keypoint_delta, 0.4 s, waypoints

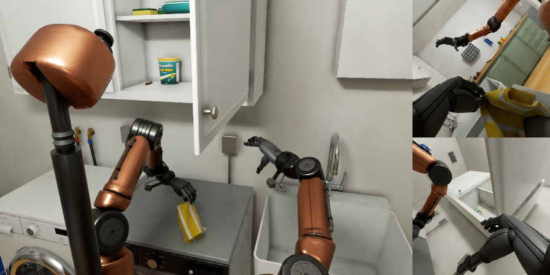R 146 382 884, -43 58 69, -32 -81 48, 81, tips 13 -11 103, 18 89 104, 3 89 106, -11 90 102. L -83 635 1023, 43 87 -25, -75 49 45, 0, tips 14 -45 102, 18 -57 105, 3 -53 105, -10 -51 102. Camera 1629, -1 33 94, 100 2 0

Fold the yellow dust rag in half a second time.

R500500500t500500500i500501500m500500500r500500500 L458519525497502502497503502t500493497i500505499m500502499r500500500
